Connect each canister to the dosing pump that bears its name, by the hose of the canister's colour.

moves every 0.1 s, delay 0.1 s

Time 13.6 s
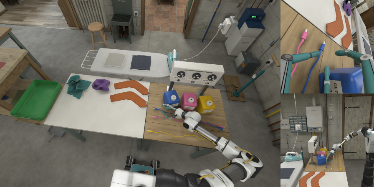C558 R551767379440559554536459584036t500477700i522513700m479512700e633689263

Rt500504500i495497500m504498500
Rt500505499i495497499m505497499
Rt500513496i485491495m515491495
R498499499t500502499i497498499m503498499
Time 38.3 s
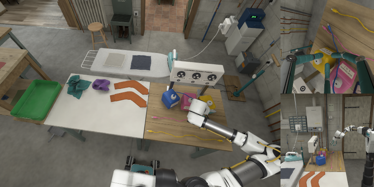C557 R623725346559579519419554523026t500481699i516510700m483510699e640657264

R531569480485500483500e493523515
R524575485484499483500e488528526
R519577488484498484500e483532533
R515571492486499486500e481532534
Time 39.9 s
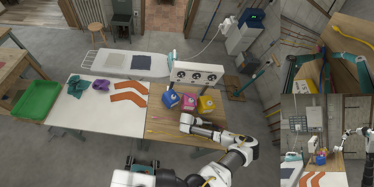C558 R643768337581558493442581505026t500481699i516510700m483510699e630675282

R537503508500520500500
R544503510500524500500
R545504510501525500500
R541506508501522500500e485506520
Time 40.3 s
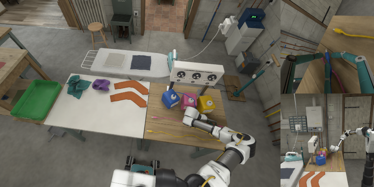C558 R655770339578558475445581517026t500481699i516510700m483510699e627677286

R532509505501517500500
R522513501
R513516498
R506516496
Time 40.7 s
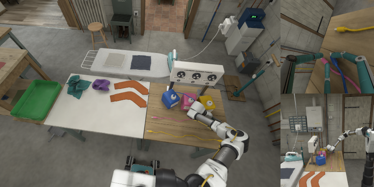C558 R663774339573558464448581526026t500481699i516510700m483510699e623679290

R502514494500501500500
R498509491500502500500
R493504487500504500500
R489501481500507500500
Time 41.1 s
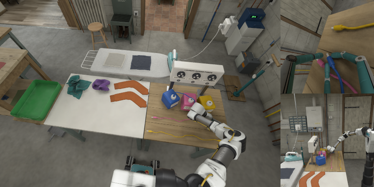C558 R663778337572558463448581527026t500481699i516510700m483510699e623682290

R486500477501509500500
R485499477500510500500
R486499481500509500500
R487499492
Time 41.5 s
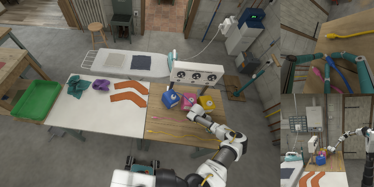C558 R659779330568559456451581532026t500481699i516510700m483510699e624682288

R487498502
R488498508
R489498509
hold
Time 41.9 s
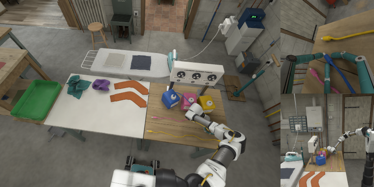C558 R656779331567559454452581533026t500481699i516510700m483510699e622683290

R495499503
hold
hold
hold
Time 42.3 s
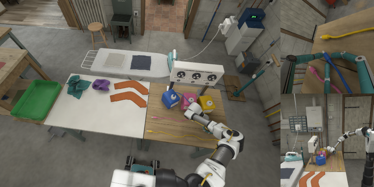C558 R655779332567559454452581533026t500481699i516510700m483510699e621683291

hold
hold
R498500500
R498502502
R497505503
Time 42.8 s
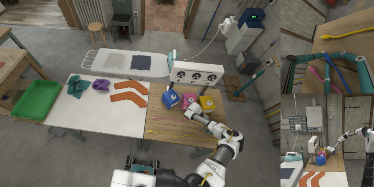C558 R654779332567559454452581533026t500481699i516510700m483510699e621684291

R497507504
R497507503i500501500
hold
Ri499506500m499505501
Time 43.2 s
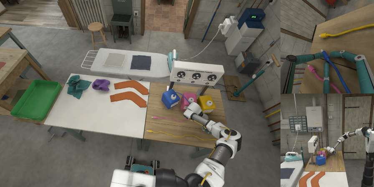C558 R655780334567558454452581533023t500481699i518504699m485505698e619685293

Rt500503500i495505501m501504502
Rt500505500i494504501m504503502
Rt500505500m504503501
Rt500505500i494503500m506502500
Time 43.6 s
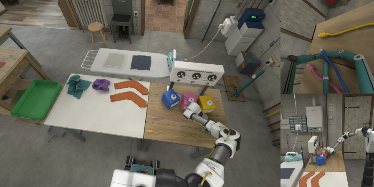C558 R655781334567558454452581533017t500484700i515502699m486503699e619685293

R499501498t500500499i494502500m506502500
Rt500499500i494502501
Ri495502501m500504501
Rt500503500i497503500m503502500
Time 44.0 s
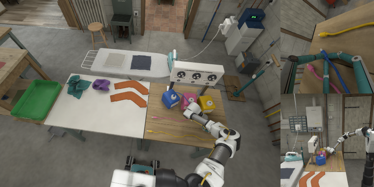C558 R654781334567558454452581533012t500484700i510501699m490502699e619685293

Rt500507498i494501498m508500498
hold
Rt500507498i492499498m508499498
R499498499
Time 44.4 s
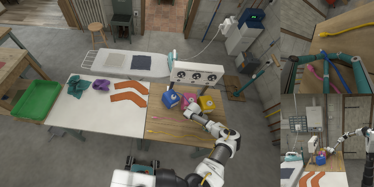C558 R654781334567558454452581533009t500485699i509502699m491502699e619685293

R498493500i493499498m508498498
R497486501
R496478502e505487501
R495472502t500503499i492497497
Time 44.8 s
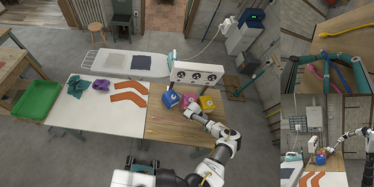C558 R654779334567559454452581533008t500488699i509503699m491503699e620684292

R494470503
R495474502
R496480501
R497488500
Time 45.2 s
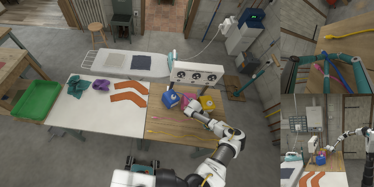C558 R653771335567559455452581533008t500488699i509503699m491503700e622679292

hold
hold
hold
hold
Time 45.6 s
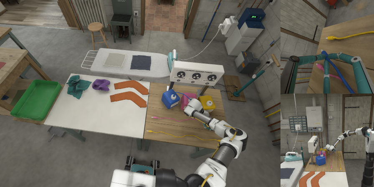C558 R652769335567559454452581533008t500488699i509503699m491503700e622679291

R499493499501499501500
R499488499502497503500
R499480498504492506500t500502500m509496497
R499473497505487509500
R499465496506481512500
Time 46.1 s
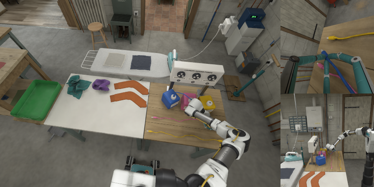C558 R652766335567562459447578533008t500488699i509503699m491503699e627674286

R498460496507477513500
R497458498508473513500
R495458501509470512500i492496497m508497497
R494458505509468510500
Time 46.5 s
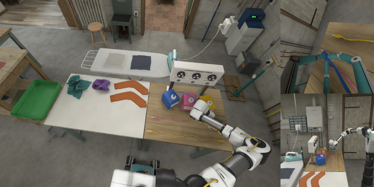C558 R652755336565574481430568523008t500488699i509503699m492502699e638665269

R492458508509467507500
R490457512509466504500t500502499
R489458515509465501500
R489460518508465498500i491497496
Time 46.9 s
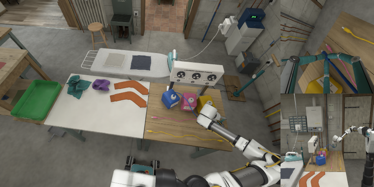C558 R649743342560579511420560501008t500487699i509502699m492502699e643660252

R488462520507465495500
R487465523506465492500
R487468526505466489500t500505498i492499497m508498497
R486472528503466486500
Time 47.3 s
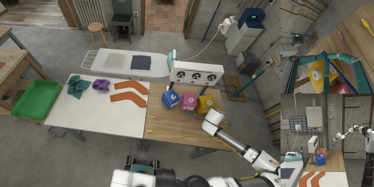C557 R646731351554574539428565477008t500487699i509502699m492502699e644658241

R486476530502467484500
R486481531501468483500
R487484532501470482500
R487487532500471481500
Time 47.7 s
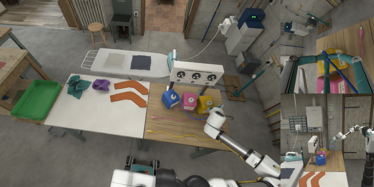C557 R642724362549565558452576456007t500489698i509503699m492503699e644658239

R487490532499472480500
R488492532499473479500
R490494533499475479500e500500510
R492497533498476478500e499501514
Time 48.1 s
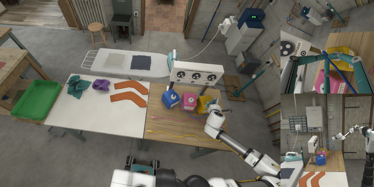C557 R638720373542556571484582445007t500489698i509503699m492503699e644658242

R494499535498477477500e499499517
R496503538497479477500e498502521
R499505540497482478500
R501507540497487482500
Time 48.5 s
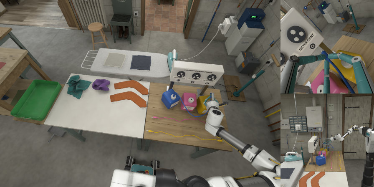C557 R636720385536549579518580443007t500489698i509503699m492503699e643659249

R502508538498492486500
R501507531499496491500
R501505522500498494500
R500502513
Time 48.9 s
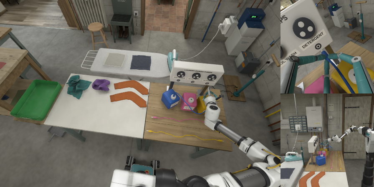C558 R637723397536545582535575443007t500489698i509503699m492503699e641660258

hold
hold
hold
hold
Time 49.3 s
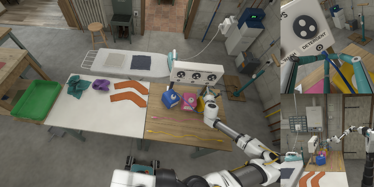C558 R637723399536544582536574444007t500489698i509503699m492503699e641661260

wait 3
R499497499
hold
hold
R499498499
hold
hold
R499498503499500500500
R499498508
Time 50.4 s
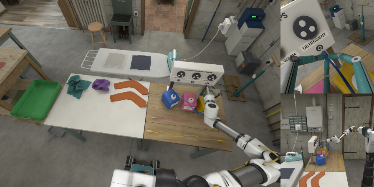C558 R637723399536545582536574444007t500489698i509503699m492503699e641661260

R498497510498500500500
R498497509
R498497506
R499497503499501500500
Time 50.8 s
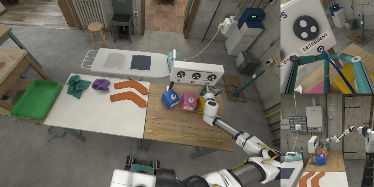C558 R637723402536546581536573442007t500489698i509503699m492503699e640660262

hold
hold
hold
hold
R498498500
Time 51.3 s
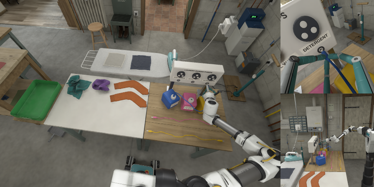C558 R638723403537547581536573442007t500489698i509503699m492503699e640660263

R498498502
R498499503
R499500503
R499501503
R499500503
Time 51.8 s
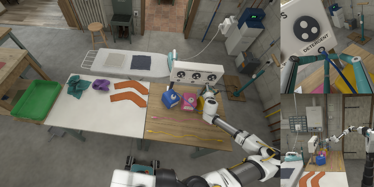C558 R638723404537547580536573442007t500489698i509503699m492503699e640661264

R499500504
R499499504
R499497505
R499496504
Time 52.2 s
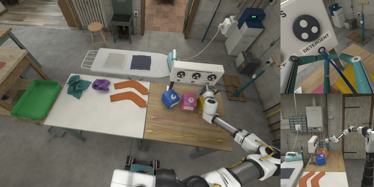C558 R638724405537547581536573442007t500489698i509503699m492503699e639661266

R498495503
hold
Rt500502500i492496498
hold
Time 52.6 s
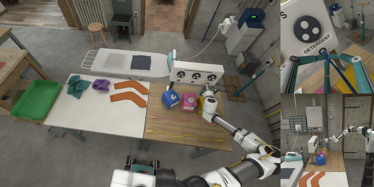C557 R638723406537547580536573441007t500490698i509504699m492504699e639661266

hold
Ri492496497
R499498500502499500500
R500500500507496499500
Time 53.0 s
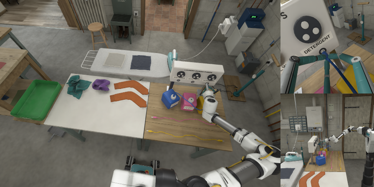C557 R638723406537547581536573442007t500489698i509504699m492504699e639661266

R501502498513493498500
R502505498518491497500
R501506499519490497500
R499505502514491498500
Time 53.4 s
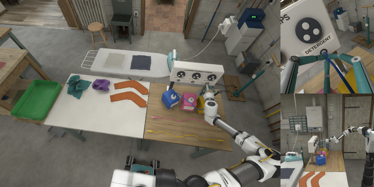C557 R638723407532535588540579454007t500490698i509504699m492504699e640666262

R498502506
R498499510
R497497513i491497497m508497498
R497495513
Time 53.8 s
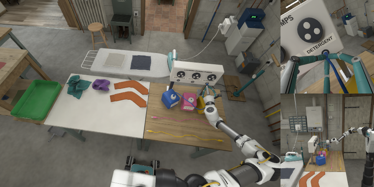C557 R638724408527526593544582464006t500490698i509504699m492504699e639668262

R497495515
R497495517i492495498
R497495518i492495498
R497495515
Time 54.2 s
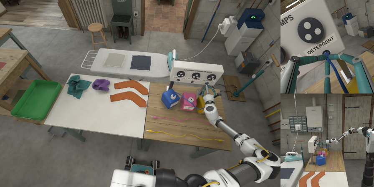C557 R638723411527527592544582464007t500491698i510506699m492506699e639668265

R497494513
Rt500501500
Rm508493498
hold
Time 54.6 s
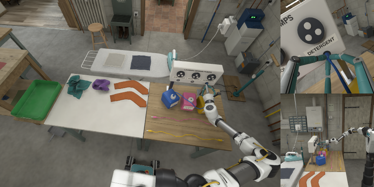C557 R638723412527527592544582463008t500492698i510508699m492507699e638668266

hold
R499498505
R500501498e502498494
R500502495
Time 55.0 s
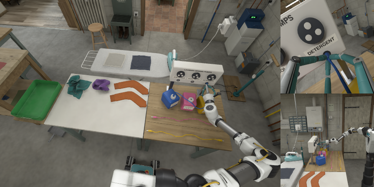C557 R638723411527527592544582463007t500492698i510506699m492506699e639668265

R500501493
R499500492i491497498m508497498
R498499492t500502499
hold
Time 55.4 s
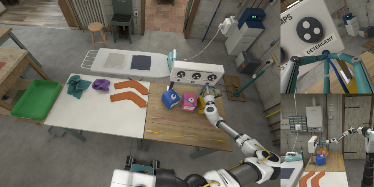C558 R638724408527526593544582464005t500492698i510503700m492503700e639667261

Ri491497497m508497497
Rt500501500i490497497
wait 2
Rm509497497
hold
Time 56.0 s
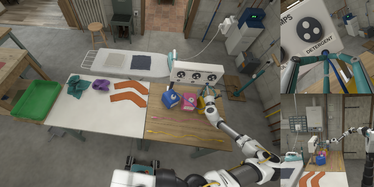C558 R638724407527526593544583465004t500492698i509502700m492502700e639667260

Rt500498500i495500498m505500498
Rt500493501i502504499m497504499
Rt500489502i507507500m492507500
Ri508507500m492508500
hold
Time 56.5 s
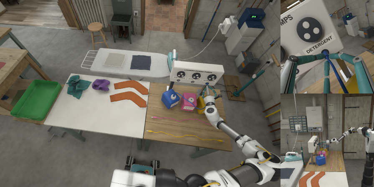C558 R638724407527526593544582464022t500482700i515508700m485508700e640667261

Rm498502500
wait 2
R498497498
R496495497
R493489494
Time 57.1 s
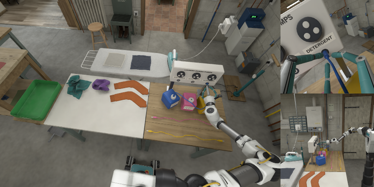C558 R638724407527526593544582464026t500481700i517510700m483510699e640667260

R489484489500501501500
R486478482501503504500
R485474475502506509500
R488472466503511517500
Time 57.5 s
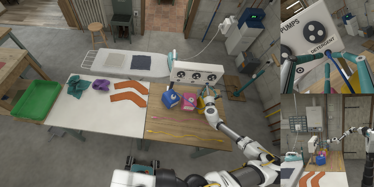C558 R635719402528526592540584464026t500481700i517510700m483510699e641665256

R490473460505515524500i499500500
R494475455506520530500
R498477452506523533500
R500479451506526535500
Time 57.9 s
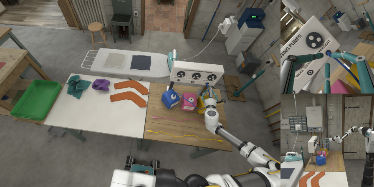C557 R633711389537531588507593465026t500481700i517510700m483510699e643662248

R502482449506528535500
R503485448505530534500
R506489446504531532500
R508495444503534531500
